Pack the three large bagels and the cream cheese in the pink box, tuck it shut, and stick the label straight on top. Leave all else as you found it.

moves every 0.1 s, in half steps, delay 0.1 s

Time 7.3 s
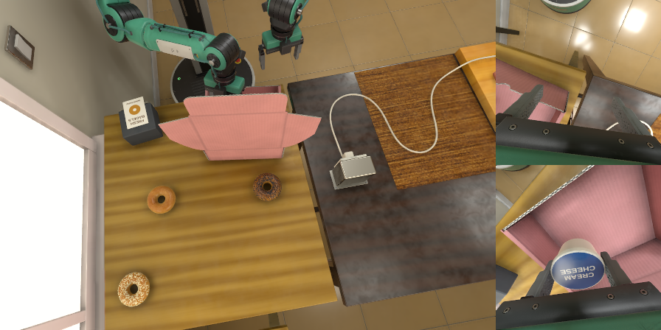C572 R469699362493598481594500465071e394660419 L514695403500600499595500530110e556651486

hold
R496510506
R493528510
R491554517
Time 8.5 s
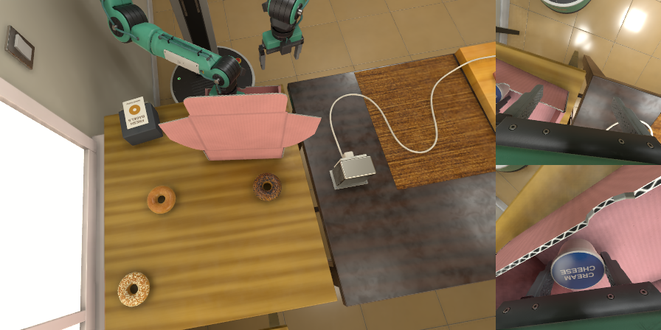C572 R467725366493598481594500466071e392668426 L515695403500600499595500530110e556651486

R498502502500500500508
R498496502
hold
hold
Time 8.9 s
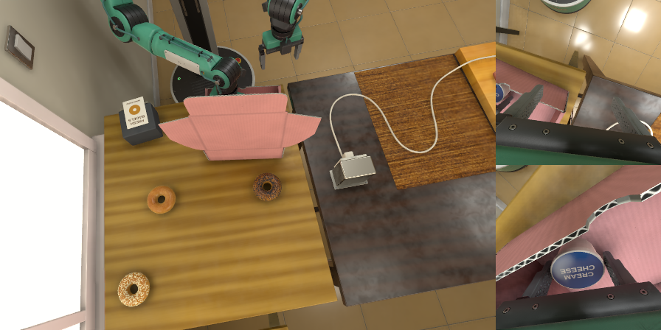C572 R467726366493598481594500466079e392668427 L515695403500600499595500530110e556651486

hold
hold
hold
R496500502
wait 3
R498480502
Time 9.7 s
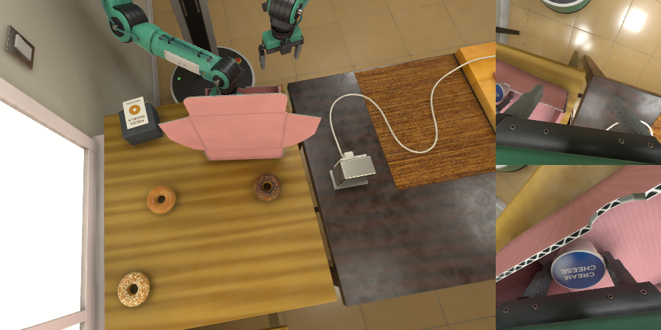C572 R467726366493598481594500466079e392668427 L515695403500600499595500530110e556651486

R498458500
R498428496
R499404492
R497382486500498498500e498468466
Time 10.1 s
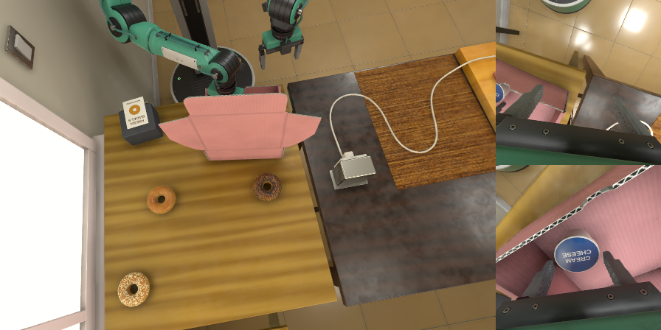C572 R467712365493598481594500466079e392666424 L515695403500600499595500530110e556651486

R491378489500498494500e490470465
R473390520499494482500e455504487
R454410559500490468500e419538514
R438428582499488462500
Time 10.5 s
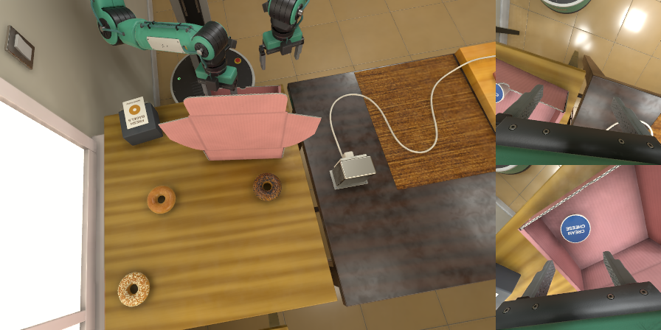C572 R463689369507598480595487470079e381667421 L515695403500600499595500530110e556651486

R434434590499486460500
R436438592499486460500
R440442588497486460500
R451454571498490468500
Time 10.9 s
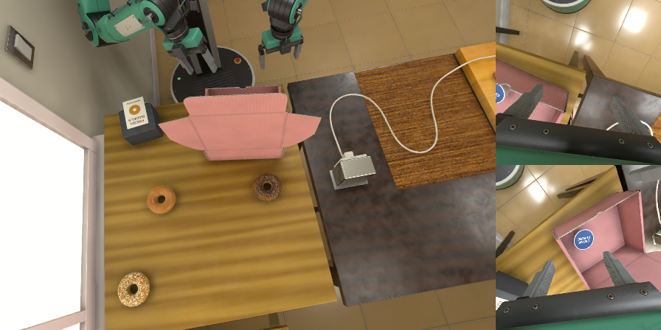C572 R450675388538590480589459481079e361678433 L514695403500600499595500530110e556651486

R467468550500494478500
R484484527499496488500
R495496510
hold
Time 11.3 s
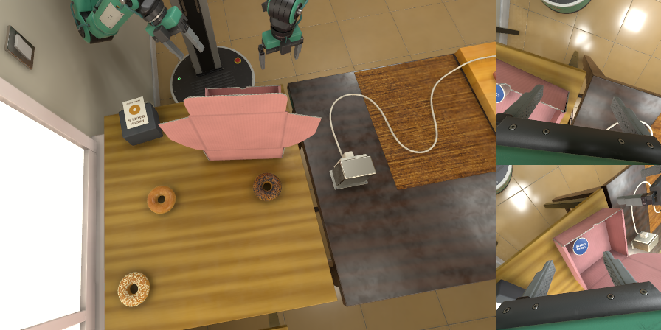C572 R445671395548586480585449484079e354681439 L514695403500600499595500530110e556651486

hold
hold
hold
B502500501
R498498502 B508502505
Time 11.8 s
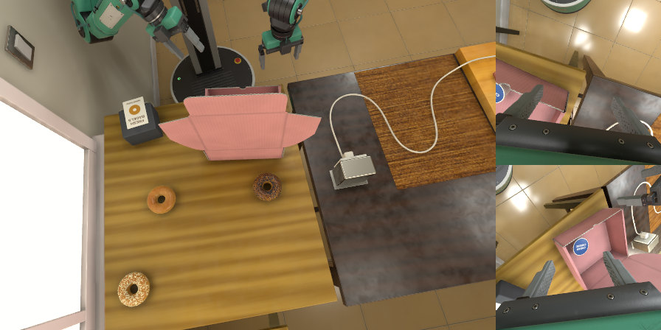C572 R445671395547586481585450484079e355681439 L514694403500600499595500530110e556651486

B516505510
B525507514
B533509519
B540511524
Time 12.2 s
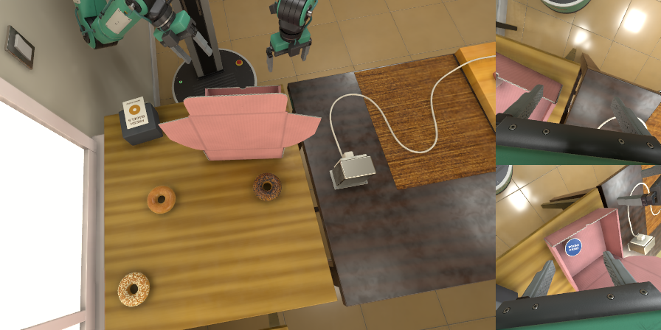C572 R456671388548586483585449487079e364681427 L525694399500600499594500534110e563651483

B545513527
B550514529
B553515531
B554516532
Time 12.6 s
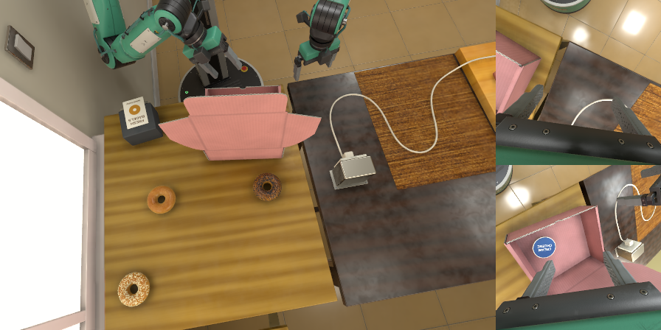C572 R480671373550586487586450495079e385681405 L548695390500600499591500542110e579651478

B556516533
B554515532
B553515531
B548514528
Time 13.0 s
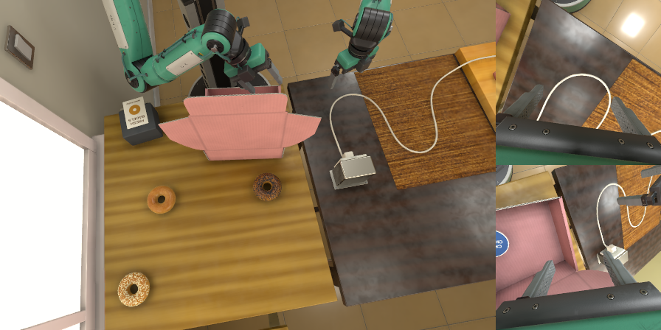C572 R509671360550586492586450503079e410681383 L574695383500600499586500551110e597651474

B544513526
B536510522
R496496504500500500500 B530508518
B522506513
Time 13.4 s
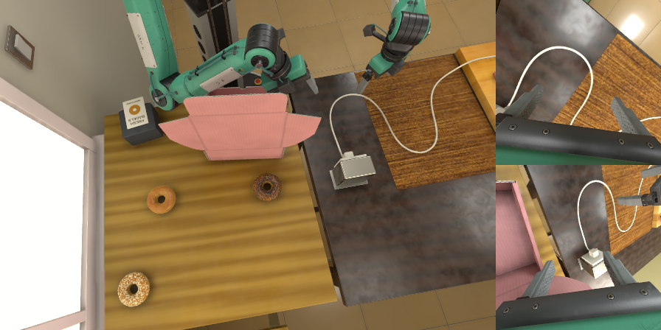C572 R530671352551586495586450509079e429681368 L594695380500600499583500556110e609651472

B514504508
hold
hold
hold
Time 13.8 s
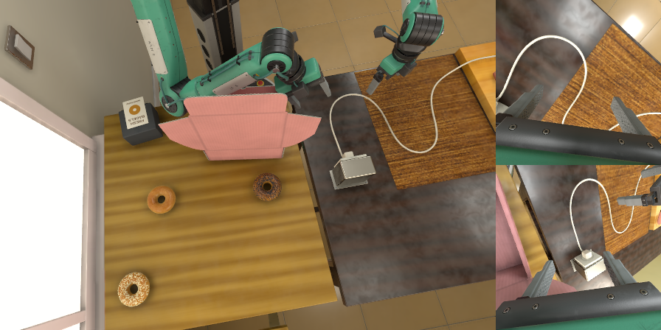C572 R534671351551586496586450510079e434681365 L597695380500600499582500558110e612651472

hold
hold
hold
hold
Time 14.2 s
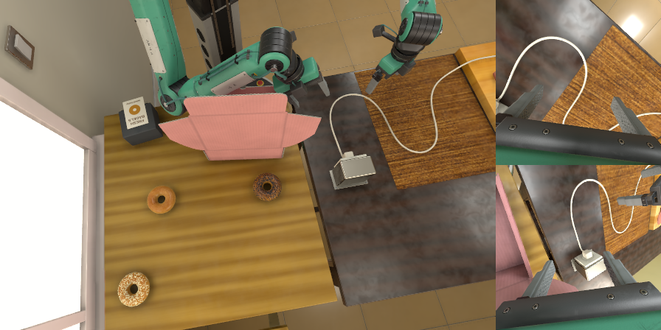C572 R534671351551586496586450510079e434681365 L597695379500600499582500558110e612651471

hold
hold
hold
R478502500504502498500
